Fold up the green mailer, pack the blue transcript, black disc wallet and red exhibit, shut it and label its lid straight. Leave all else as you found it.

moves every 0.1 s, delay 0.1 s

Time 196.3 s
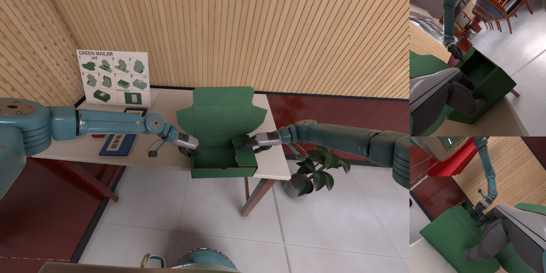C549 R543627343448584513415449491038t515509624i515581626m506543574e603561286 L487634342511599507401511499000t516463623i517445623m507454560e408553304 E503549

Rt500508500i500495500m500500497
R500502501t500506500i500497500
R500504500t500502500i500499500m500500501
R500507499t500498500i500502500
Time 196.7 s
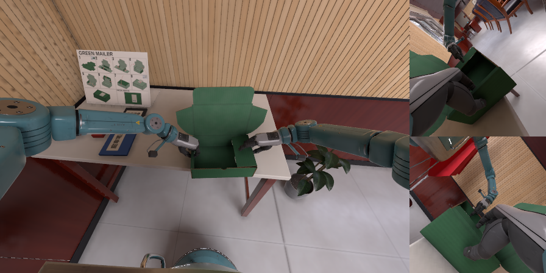C549 R544628343448584513415449491035t515511624i515578625m506543571e603561286 L487634342511599507401511499000t516463623i517445623m507454560e408553304 E503549

R501509498
R501510499499499501500i500502500
R501510500
R501512500500500500500
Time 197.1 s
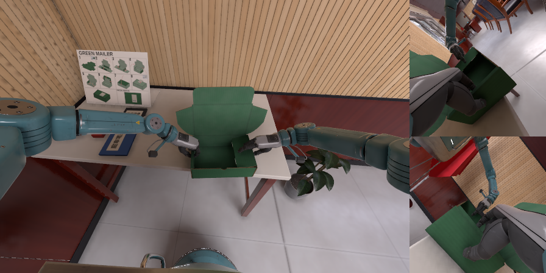C549 R544630342447584512415448490038t515509624i515581625m506544572e602563286 L487634342511599507401511499000t516463623i517445623m507454560e408553304 E503549

R501515500t500501500
R501517499i500497500m500499504
R501517499499501498500t501508500i501493500m500499504
R501516499499501497500m500498504
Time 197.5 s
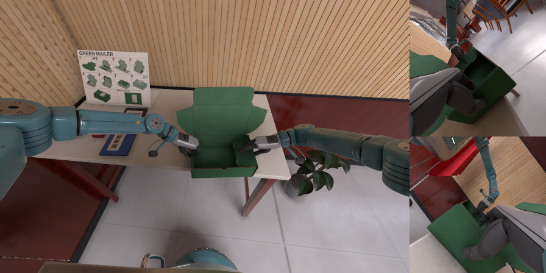C549 R544632343448584513415449490039t515508624i515578625m506545569e601564287 L487634342511599507401511498000t516463623i517445623m507454560e409553305 E503549

R501513499499500497500
R501513499499500496500m500498502
R501513499499500496500
R502513499499501497500
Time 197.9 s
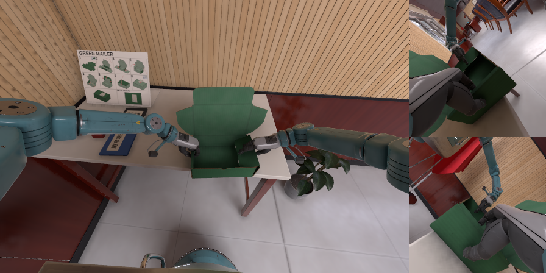C549 R544633343453587514412454490037t515510625i516577625m506546568e602562287 L487634342511599507401511498000t516463623i517445623m507454560e409553305 E503549

R503513499498501497500
R503513499498501496500
R503513499499501496500
R503514499499501496500
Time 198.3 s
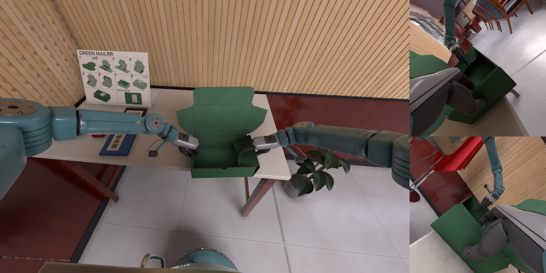C549 R545633343457589514410458492036t515511625i516578625m506546568e603560287 L487634342511599507401511498000t516463623i517444623m507454560e409553305 E503549

R504513499499501495500
R504513499499501493500
R504513499499501493500
R504513499499501493500
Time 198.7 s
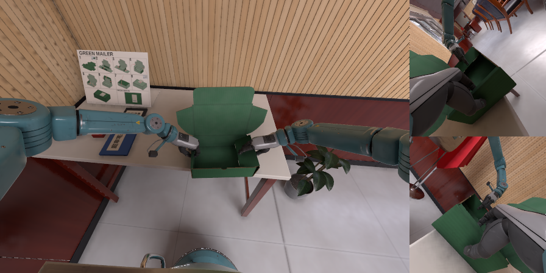C549 R545633343463592514407463492034t515514625i515580625m506545569e604558287 L487634342511599507401511498000t516463623i517444623m507454560e409553305 E503549

R505513499499501492500
R505513500500501492500
R505513500500502492500
R505513500500502492500
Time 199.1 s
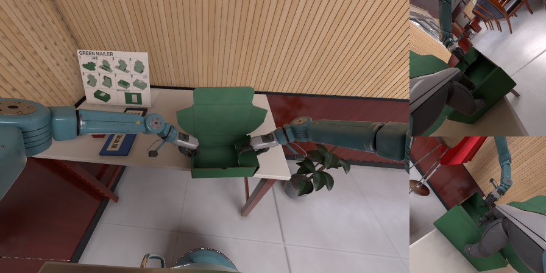C549 R545633343470594515405471493033t516516625i515582625m506545570e604555288 L487634342511599507401511498000t516463623i517444623m507454560e409553305 E503549

R505513500499501493500
hold
R505513500500501497500
hold
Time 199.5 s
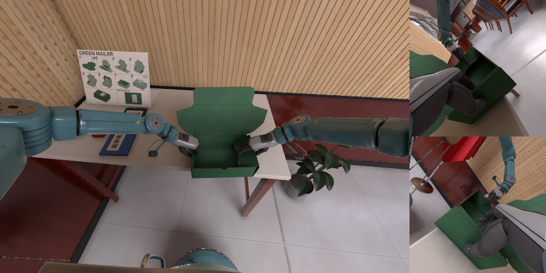C549 R546633343475596515403476494032t516516624i515582625m506545570e604552288 L487634342511599507401511498000t516463623i517444623m507454560e409553305 E503549

R506512500i500492500
R501501502500500500500 L501501502500500500500
hold
Lt502479492i503519492
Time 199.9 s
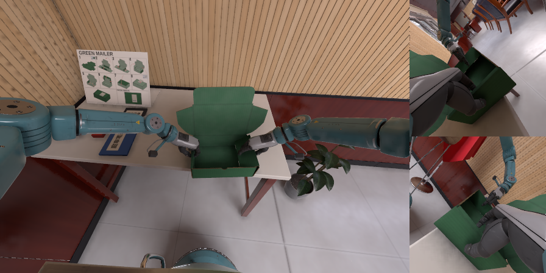C549 R545633342475596515403475494030t516516624i515579625m506544571e604552288 L487633342511599507401511499000t516463623i517444624m507455561e408553304 E503549

Rt500505499i501492499
hold
R501503500 Lt502479491i500522489
R503506500500500499500 L499505497t504468483i502532481
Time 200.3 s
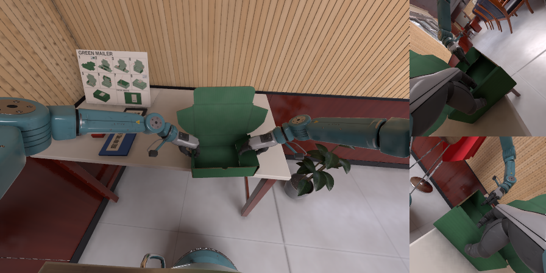C549 R545633343475596515403476494029t516517624i515578625m506544571e604552288 L487633342511599508401511498000t517462623i521444624m507455562e408553304 E503549

R506510499501500497500 L498508495t504466481i503533479
R506511499 L498509496t505464481i506534479
Ri501492499
R506510499t500502500 L498509497
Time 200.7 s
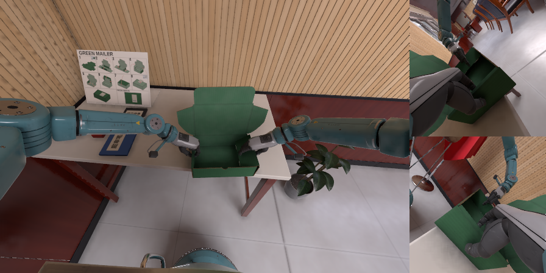C549 R546634343476596516403477493029t516518624i515578625m506545570e604552288 L487634342512599508401512498000t516462623i516444624m507454561e409553304 E503549

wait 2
R504509499499501497500t500501500i500496500
R502506500498502493500t500499500i500501500m500500501 L500509498
R500504500498501491500 L500509499
R498502500498501491500i500501500 Lt505464480
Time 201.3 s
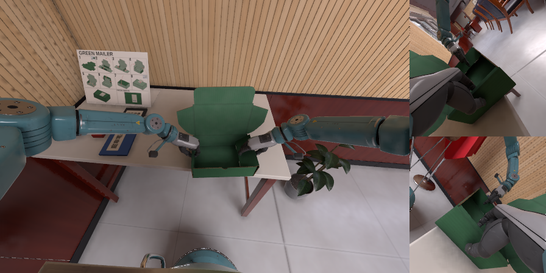C549 R546634343483597515402483495029t516518624i515579625m506545570e602548290 L487634342511599508401511498000t515462623i516444624m507454561e409553304 E503549

R496499501498501492500t500499500
R495497502498502492500e492488506
R495496502498501492500e491488506
R494495502498501492500i501499500m500499503e489487507
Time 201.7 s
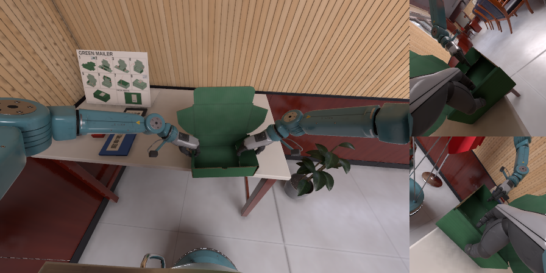C549 R545633343494599513400494497031t516516624i515580625m506545571e599544292 L487634342511599508401511498000t515462623i516445624m507454561e409553304 E503549

R496497502498501492500t500513499i501488499m500499501e490489506
R498500502499501494500t501525495i502476496m500499498
R500502501500500495500t502533492i503470493
R499502500500500495500t502527493i502483496m500500497e495496502
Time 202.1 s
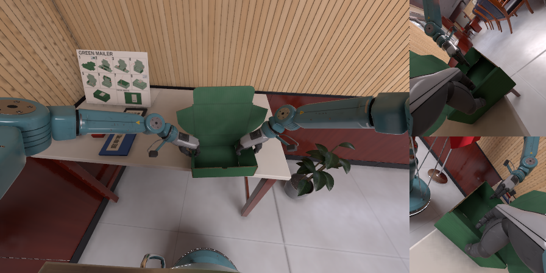C549 R544632343505599510400505499020t516520624i516566623m506544571e595539295 L487633342511599508401511498000t515462623i516445624m507454561e408553304 E503549

R496502500500500496500t501523494i500494499m500500497
R494502500500500496500t501514497i499505502m500500497
R495502500500501496500t501510498i499508503m500500497e493496504
R496502500500501496500t501507499i499509503e494496503
